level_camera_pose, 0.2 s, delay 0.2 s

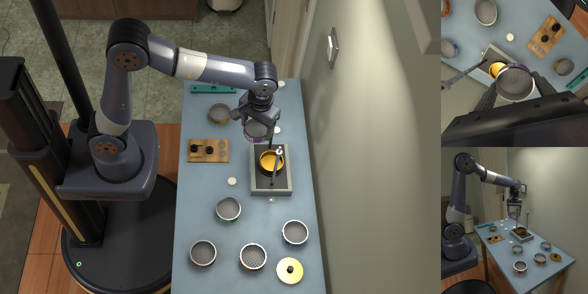R 114 1077 751, 0 100 1, -80 0 61, 75. Base. Camera 1284, 1 84 54, 100 -1 0
R529769438500600501420500561075 B500500500

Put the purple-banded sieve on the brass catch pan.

R542780431500600500420500561066
